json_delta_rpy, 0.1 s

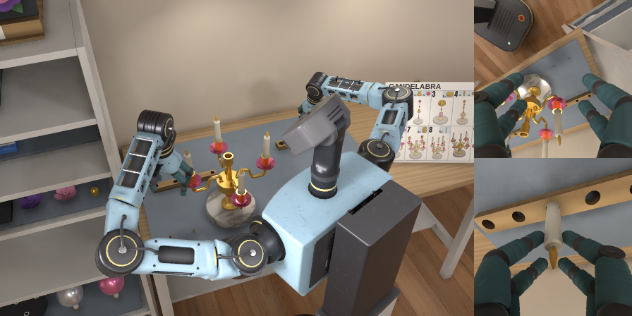R 531 -510 106, 25 -21 -94, 62 79 -1, 17, tips 19 -16 131, 19 17 132, -19 14 131, -19 -14 131. L 383 220 360, 6 -9 -99, 81 58 0, 65, tips 18 40 131, 19 -41 131, -19 -40 131, -19 40 131. Base. Camera -432 656 1285, 57 -47 -68, -65 -76 -3

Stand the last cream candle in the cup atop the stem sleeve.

{"right": {"grip": 0.00, "thumb": {"thumb_x": 0.0, "thumb_y": 3.9, "thumb_z": -1.9}, "index": {"index_x": 0.0, "index_y": -6.0, "index_z": -2.8}, "middle": {"middle_x": 0.0, "middle_y": -5.7, "middle_z": -2.7}, "ring": {"ring_x": 0.0, "ring_y": 5.7, "ring_z": -2.7}}, "left": {"grip": 0.59}}
